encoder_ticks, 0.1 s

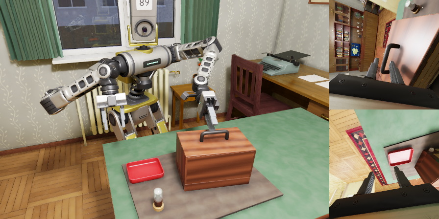R joints 1 71 23 138 -110 109 -120, 338 -378 184, 38 -18 -91, 42 91 0, 55. L joints 109 -1 -120 74 -140 28 1, 624 -140 215, 76 -50 -42, -35 23 -91, 30. Torso joints 363. Base. Camera 1041 -753 641, -66 60 -45, 67 74 0
2060,2860,2308,3621,796,3289,683,55,3287,2037,677,2895,453,2371,2064,30,363,0,0,2048

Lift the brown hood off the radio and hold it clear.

2059,2859,2309,3621,796,3290,682,55,3252,1982,658,2784,493,2325,2024,30,363,0,0,2048
